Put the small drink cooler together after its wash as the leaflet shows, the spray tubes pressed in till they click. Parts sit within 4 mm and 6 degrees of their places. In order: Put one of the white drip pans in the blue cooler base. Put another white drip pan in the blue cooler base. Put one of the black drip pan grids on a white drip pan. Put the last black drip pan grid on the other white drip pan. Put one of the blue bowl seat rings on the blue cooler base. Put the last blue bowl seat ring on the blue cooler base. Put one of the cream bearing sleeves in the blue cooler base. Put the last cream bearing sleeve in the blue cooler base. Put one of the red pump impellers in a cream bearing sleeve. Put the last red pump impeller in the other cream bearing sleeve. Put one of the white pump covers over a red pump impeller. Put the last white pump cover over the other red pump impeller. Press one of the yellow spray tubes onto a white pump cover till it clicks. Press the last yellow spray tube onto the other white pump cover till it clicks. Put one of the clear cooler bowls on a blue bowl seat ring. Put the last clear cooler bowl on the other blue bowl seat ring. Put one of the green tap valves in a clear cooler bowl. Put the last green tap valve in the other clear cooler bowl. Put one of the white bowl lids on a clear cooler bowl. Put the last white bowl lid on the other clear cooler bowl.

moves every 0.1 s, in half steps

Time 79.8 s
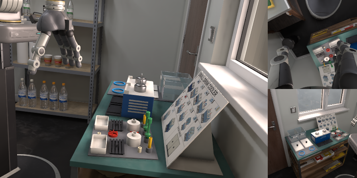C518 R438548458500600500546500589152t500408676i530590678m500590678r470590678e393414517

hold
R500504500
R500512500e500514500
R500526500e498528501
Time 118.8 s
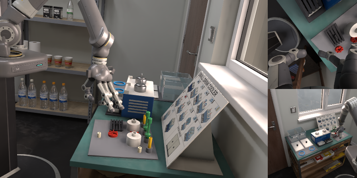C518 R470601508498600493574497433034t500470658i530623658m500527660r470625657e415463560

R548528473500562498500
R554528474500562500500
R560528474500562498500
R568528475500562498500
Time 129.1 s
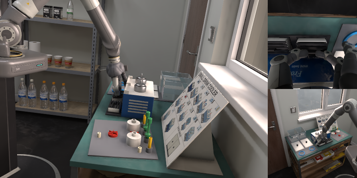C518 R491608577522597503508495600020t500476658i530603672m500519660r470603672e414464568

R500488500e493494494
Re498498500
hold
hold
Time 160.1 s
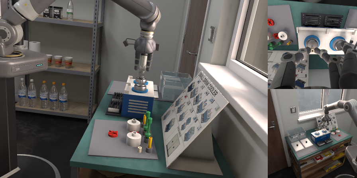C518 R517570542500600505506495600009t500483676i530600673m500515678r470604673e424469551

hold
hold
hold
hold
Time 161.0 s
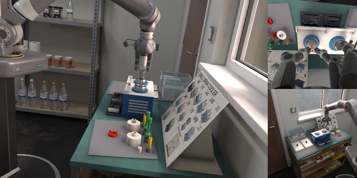C518 R517570542501600506505494600009t500483676i530600673m500515678r470604673e424469551

R501506496
R500508500502500500500
R500508502
R500510500
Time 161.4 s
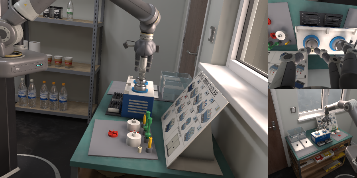C518 R517572542501600508505492600009t500483676i530600673m500515678r470604673e425469550

R500516498
R500518500
R500518500
R498514500
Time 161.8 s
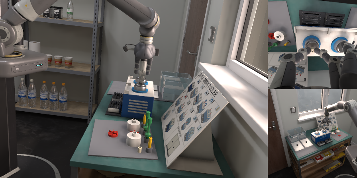C518 R517576542500600508505492600009t500483676i530600673m500515678r470604673e426470550

R498508500
R500504500
hold
R500502500
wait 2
Rt500503499m500495498
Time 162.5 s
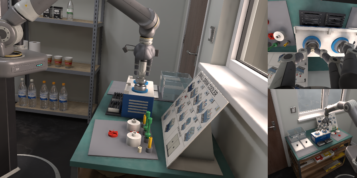C518 R517576542501600507505493600009t500483676i530600673m500515678r470604673e426471550

Rt500499500m500499500
Rt500498500m500501500
Rt500497500m500503500
Rt500496500m500504499
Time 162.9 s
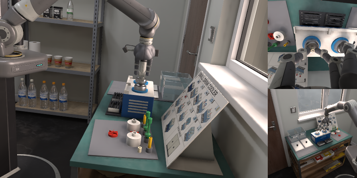C518 R517577542501600507505492600013t500482676i530600673m500518679r470604673e426471550

Rt500492500i500507496m500506499r500506496
Rt500492501i500514492r500513491
Rt500492501i500515490m500502500r500513491
Rt500497500i500514491r500513490
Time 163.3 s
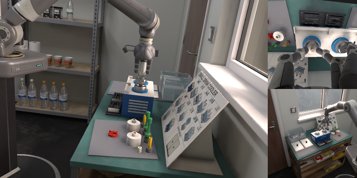C518 R517577542501600508505492600025t500474676i530614665m500523678r470616664e426471550

Rt500500499i500511492r500509492
Rt500501500i500508494r500507494
Rt500501500
Ri500503497
hold
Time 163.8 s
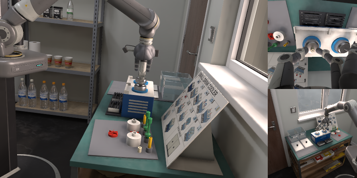C518 R517577542501600508505492600024t500475676i530623658m500522678r470624657e426471550

hold
R500476498t500499500i500503497m500501500e494494507
R500454492
R499454471500502500500
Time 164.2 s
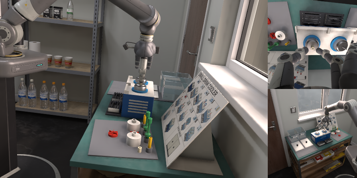C518 R517572542501600508505492600025t500474676i530622660m500523678r470625657e425469551

R499472446502504500500
R497500419502506500500
R494522398502508500500
R490534388502508500500
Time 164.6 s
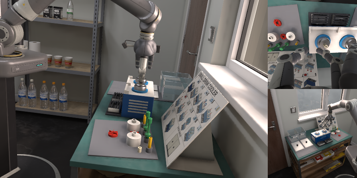C518 R517570528501600508509492599026t500474676i530622659m500523678r470625657e426470543

R489538386502508499500
R489538386502510499500e518524451
R489538386502510500500e520530451
R493538387502508500500e520534445
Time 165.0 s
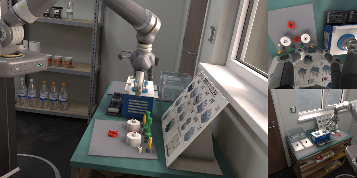C518 R514579499501599511516489598026t500474676i530622659m500523678r470625657e430475532

R495538386502508499500e521540439
R500538385500508498500
R503540387500508498500
R511542389502508499500
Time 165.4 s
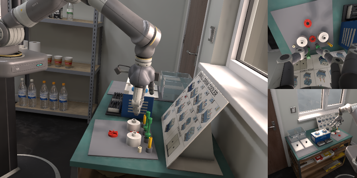C518 R514588474502599512522487597026t500474676i530622659m500523678r470625657e434486517

R516548393502508499500
R518564410500508498500
R516574434500506498500
R511566466
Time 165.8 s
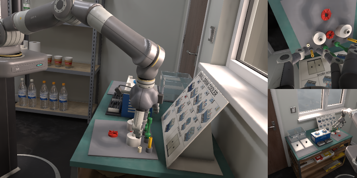C518 R517599456503599514527486595026t500474676i530622659m500523678r470625657e439507502

R505550487
R504526499
R502512500
hold
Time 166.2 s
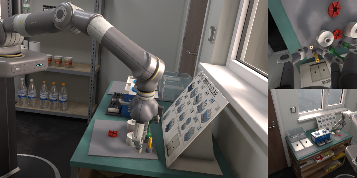C518 R518608452504599514528486595026t500474676i530622659m500523678r470625657e440512500

hold
hold
hold
hold
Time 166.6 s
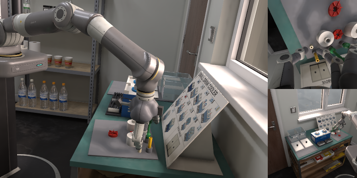C518 R518609452504599514528486595026t500474676i530622659m500523678r470625657e440512500

R500512502
R501526502
R502532500
R500526500
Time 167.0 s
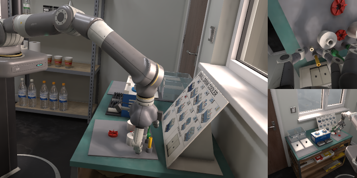C518 R518614453504599514528486595026t500474676i530622659m500523678r470625657e440515499

R500514500
hold
hold
Rt500503500i500503497m500496500
R500504502500500500500t500504500m500495500
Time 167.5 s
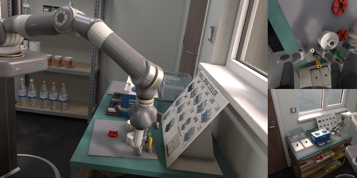C518 R518615452504599513528486595022t500476675i530622660m500522678r470625657e440515499

Rm500495500
R500502502t500504501i500503497m500495500
Rt500503501m500495500
Rt500504500m500495500
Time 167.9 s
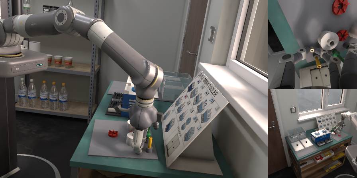C518 R518615452504599513528486595012t500480676i530621660m500516678r470625657e440515499

Rt500505500m500495500
Rt500501499m500498499
Rt500503499i500502498m500494497r500496503
Rt500504498i500497502m500492496r500493506
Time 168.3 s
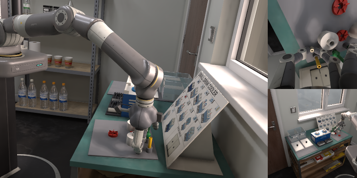C518 R518615453504599513528486595010t500481676i530620661m500514678r470622659e441515499

Ri500495504r500492506
Ri500495504m500493498r500492506
Ri500498502r500492506
Ri500499501r500492505
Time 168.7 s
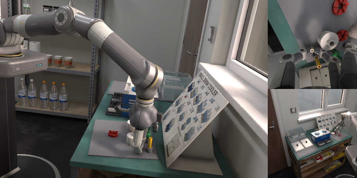C518 R518615453504599513528486595009t500481675i530612667m500514678r470612666e441515499

Rr500492505
R500498500r500492505
R500476500i500499500r500493504
R500452500r500494504
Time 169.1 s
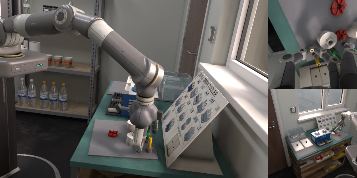C518 R518611453504599513528486595009t500481675i530609670m500514678r470603672e440514500

R500440500e498474510
R500442500
R501442502
R501440506
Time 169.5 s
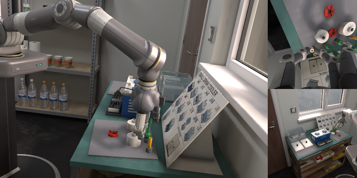C518 R519598453504599513528486595009t500481675i530605672m500514678r470600674e439508501

R499438529
R499442555
R501448589
R501458612500498502500
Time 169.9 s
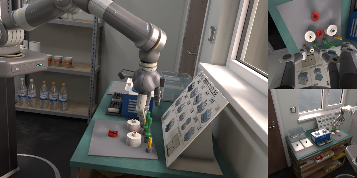C518 R518587465504599513528486595009t500481675i530605672m500514678r470600674e437494510

R501462620e487434579
R499462619500498500500e483440576
R499460619e479446569
R501460622501498502500e478454565
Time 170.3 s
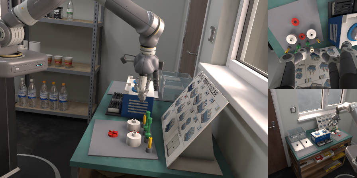C518 R519577495504599513526486595009t500481675i530605672m500514678r470600674e432480527

R501462622501498502500e479462561
R501464622e477466558
R499466621502498500500e478470556
R501468622
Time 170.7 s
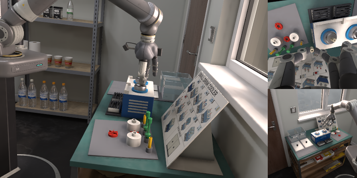C518 R519570522504599513525486596009t500481675i530605672m500514678r470600674e427471540

R501474622500498500500
R500480624500496502500
R500488626
R500496626502498500500
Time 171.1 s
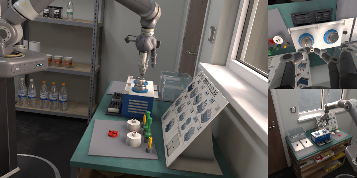C518 R519566550503599513524487596009t500481675i530605672m500514678r470600674e423468552

R500502624e493502552
R500506617502498500500
R500514591
R501520556
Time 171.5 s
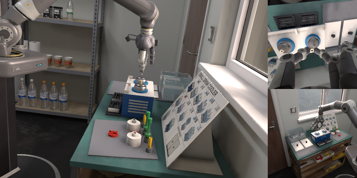C518 R519568573503599514523486596009t500481675i530605672m500514678r470600674e423469562

R500516525
R500506510
hold
R500500500
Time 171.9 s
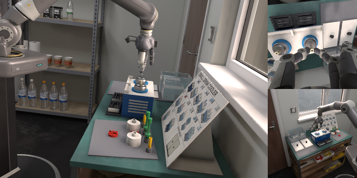C518 R519570575503599514523486596009t500481675i530605672m500514678r470600674e423470563

hold
hold
hold
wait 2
R500500500498500500500
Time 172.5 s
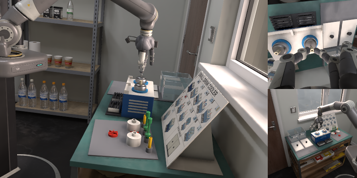C518 R519570575503599514523486596009t500481675i530605672m500514678r470600674e423470563

R500504500
R500506500
R500506500
R500508500
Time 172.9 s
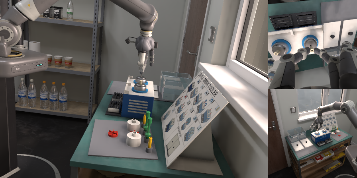C518 R519571575503599513523486596009t500481675i530605672m500514678r470600674e423470563

R498510500
R500514500
R500518500
R500518500
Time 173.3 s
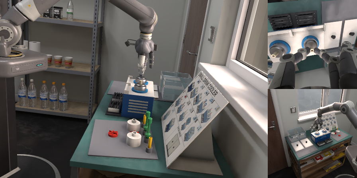C518 R519574575503599513523486596009t500481675i530605672m500514678r470600674e424471563

R498516500
R498510500
hold
hold
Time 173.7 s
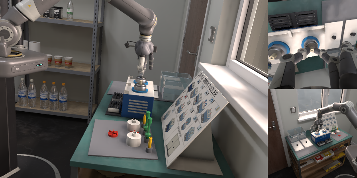C518 R519576575503599513523486596009t500481675i530605672m500514678r470600674e425472564

Rt500502500i500503498m500496499
Rt500501500i500501500m500499500
Rt500498500m500501500
R500502498t500497500m500503500
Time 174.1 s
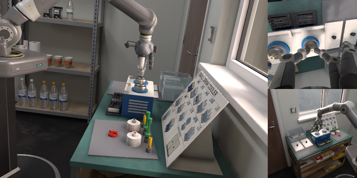C518 R519576575503599513523486596012t500480676i530605672m500516678r470600674e425472564

Rt500496500i500499500m500504500
Rt500493500i500506496m500507499r500507496
Rt500492501i500513491m500505500r500515490
Rt500492501i500514490r500516490
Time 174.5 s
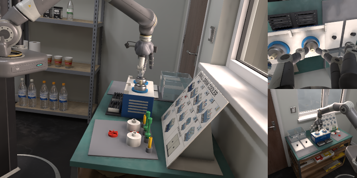C518 R519577575503599513523487596024t500475676i530614666m500521678r470610668e425472564

Rt500499500i500510492r500515489
Ri500508493m500501500r500510492
Ri500506495
Rt500502500
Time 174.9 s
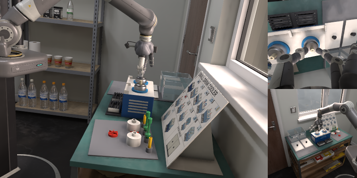C518 R519577575503599513523486596025t500474676i530624658m500522678r470620661e425472564

Ri500502498r500505496
hold
hold
R493476478500498500500t500491500i500503497m500509500
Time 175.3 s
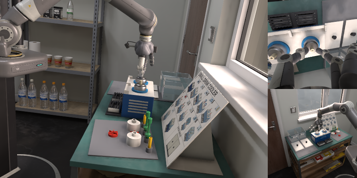C518 R519576575503599513522487597024t500475676i530621660m500523678r470624658e425472564

R487456453498496500500t500487500m500513500r500501499
R479458425498496500500i500505496
R472476405498496501500e480476470
R471496392495494503500i500502498
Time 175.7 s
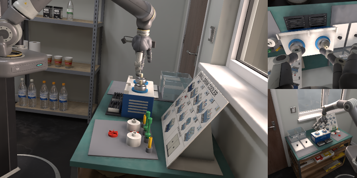C518 R514569557503599512519488597048t500463676i530625657m500535678r470625657e420466558

R468508389495492503500
R467512385496494501500
R467512385496494501500
R469512385496494501500
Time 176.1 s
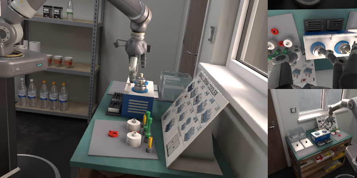C518 R506571531501600509514491599050t500463676i530625657m500535678r470625657e418463548

R469516385496494501500e500500467
R468524387496494501500
R469532391494494501500
R469544393494494501500
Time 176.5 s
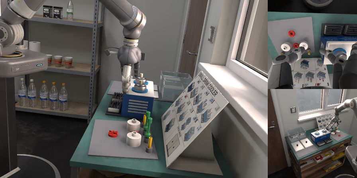C518 R499578506501600505509495599050t500462676i530625657m500535678r470625657e418463540

R470554398496494501500
R475568409496494501500
R478582421
R481592434496496499500e535540465
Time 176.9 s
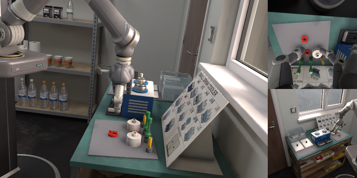C518 R494594487500600503505497600050t500462676i530625657m500535678r470625657e423469529

R483590442e534542469
R487572462
R493550480498498500500
R498526491
